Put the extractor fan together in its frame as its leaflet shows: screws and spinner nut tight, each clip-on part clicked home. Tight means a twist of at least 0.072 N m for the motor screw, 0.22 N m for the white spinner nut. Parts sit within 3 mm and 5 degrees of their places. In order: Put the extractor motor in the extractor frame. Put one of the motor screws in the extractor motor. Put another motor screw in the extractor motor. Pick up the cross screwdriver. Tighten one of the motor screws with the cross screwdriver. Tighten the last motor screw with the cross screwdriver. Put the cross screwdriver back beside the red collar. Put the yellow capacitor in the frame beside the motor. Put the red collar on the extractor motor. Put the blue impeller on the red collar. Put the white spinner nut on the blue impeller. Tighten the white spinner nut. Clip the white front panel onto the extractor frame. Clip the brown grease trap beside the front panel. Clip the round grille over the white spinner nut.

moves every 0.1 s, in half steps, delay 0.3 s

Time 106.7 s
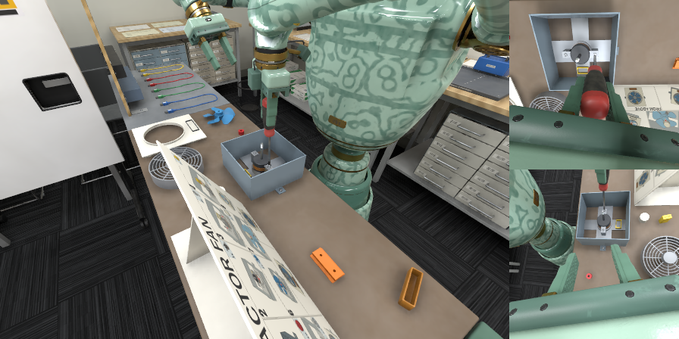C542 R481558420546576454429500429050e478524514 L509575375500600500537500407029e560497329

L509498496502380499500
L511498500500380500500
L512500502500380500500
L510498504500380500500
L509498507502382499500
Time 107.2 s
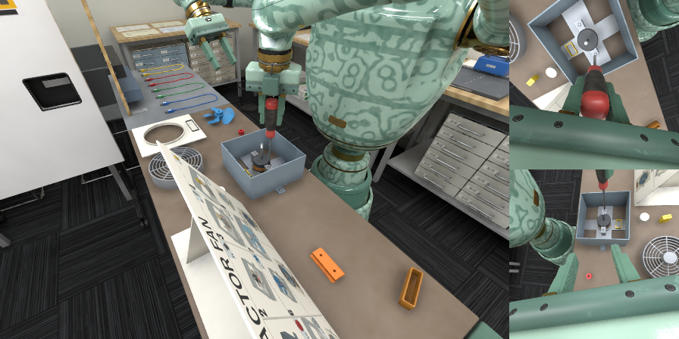C542 R481558420546576455429500429050e478524514 L511575373500600501599500489029e562498327

L507498508502380499500
L506500509502380499500
L504500511500382500500
L503500512500380500500
L500498511500380500500
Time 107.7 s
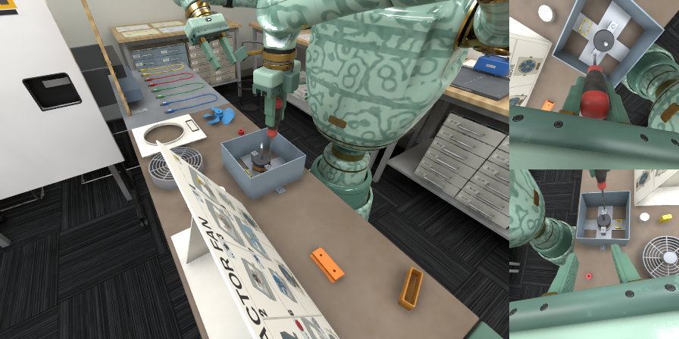C542 R481558420546576455429500429050e478524514 L513575375500600500556500583029e562499326

L497498510502380499500
L497498508502380499500
L494500507500380500500
L491498506500384500500
L493498505500402500500
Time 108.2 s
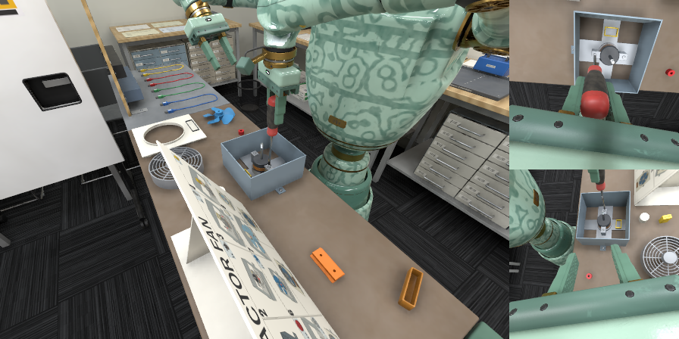C542 R481558420546576455429500429050e478524514 L513575377500600500454500589029e561501326

L495500504500426500500
L498500501500458500500
hold
hold
L501498502500500500500
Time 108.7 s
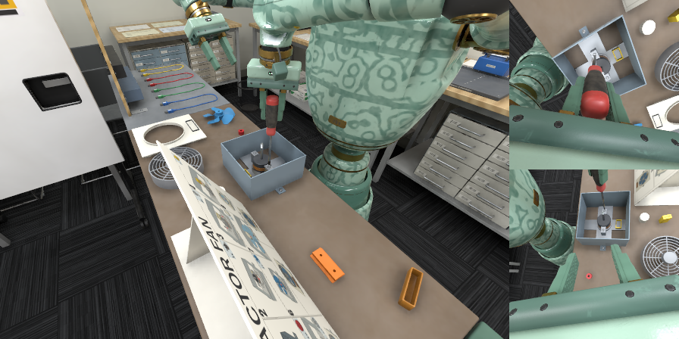C542 R481558420546576455429500429050e478524514 L511575378500600500401500516029e559504327

hold
L502500499
L502508499
L500514500500504500500
L503512501500526500500
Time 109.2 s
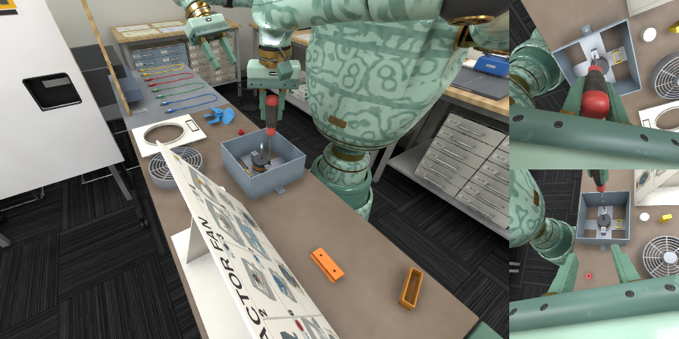C542 R481558420546576455429500429050e478524514 L511575379500600500400500509029e559505327

L504504500499554503500
L507502497499586503500
L509502494500608500500
L508502493498618501500
L508502493498620501500
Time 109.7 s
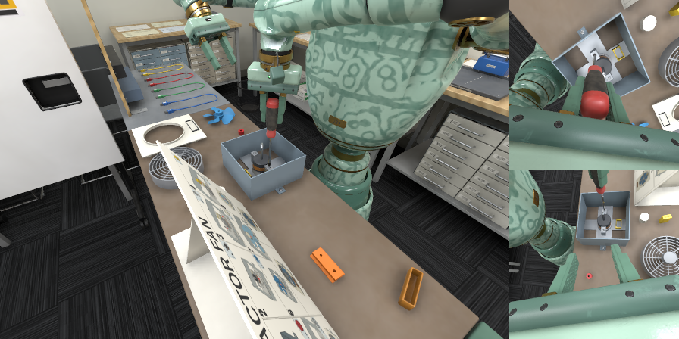C542 R481557420546576454429500429050e478524514 L512576378500600500406500535029e559505327

L505502491498620501500
L504502490498622501500
L503502490498620501500
L500502489498620501500
L498502490498620501500
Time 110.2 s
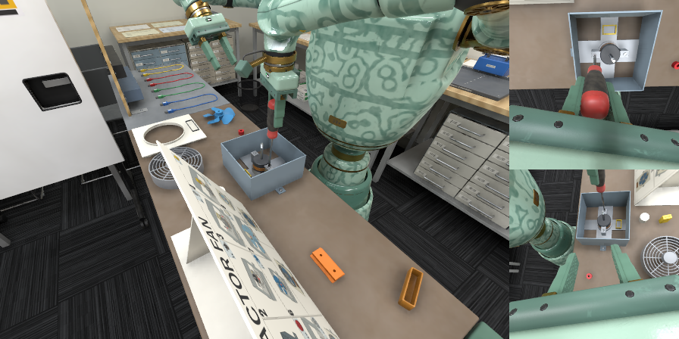C542 R481558420546576455429500429050e478524514 L513577377500600500484500599029e561502326

L496502491498622501500
L495502493498622501500
L493502494498620501500
L492502497498622501500
L491504499498622501500
